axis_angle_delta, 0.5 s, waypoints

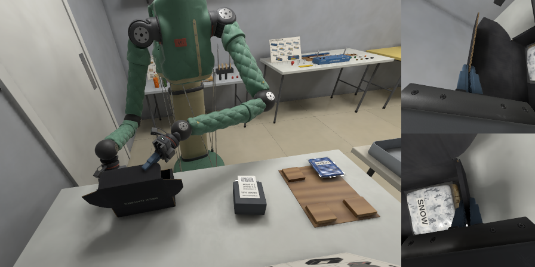R 663 -506 55, 41 -5 -91, -12 -99 0, 9. L 746 -339 242, 59 -78 -21, -29 4 -96, 2. Base. Camera 1259 -243 709, -80 19 -58, 28 96 -8

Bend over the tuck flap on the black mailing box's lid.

right position: -0.1 -0.1 0.1; rotation: -0.15 -0.63 0.77 0.6; gripper: 0.0
left position: -0.4 0.1 -3.2; rotation: -0.07 -1.00 0.07 7.4; gripper: 1.9
base: 0.0 0.0 0.0
